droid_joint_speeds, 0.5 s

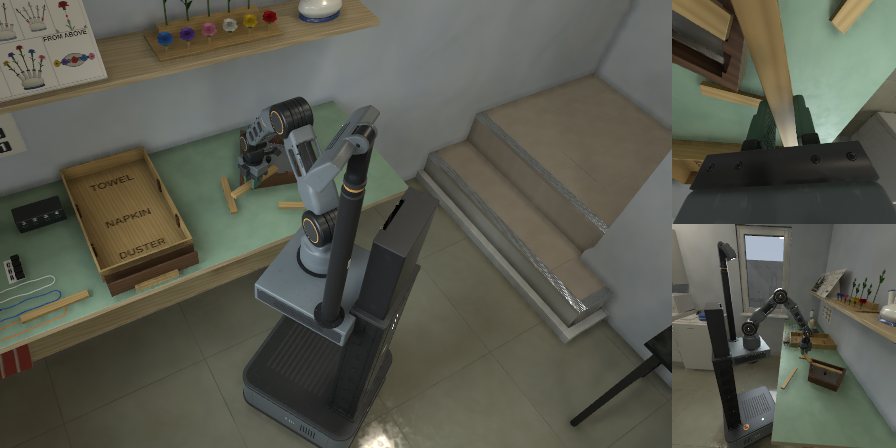R joints 26 36 110 3 35 72, 448 -186 113, 0 3 -100, -98 19 0, 25. Torso joints 566. Base. Camera -334 920 1534, 24 -59 -77, -87 -48 11

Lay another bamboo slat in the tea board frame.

[0.38, 0.51, -1.02, -0.04, 0.56, -1.48, 0.85, 0.000, 0.000, 0.000, 0.000]
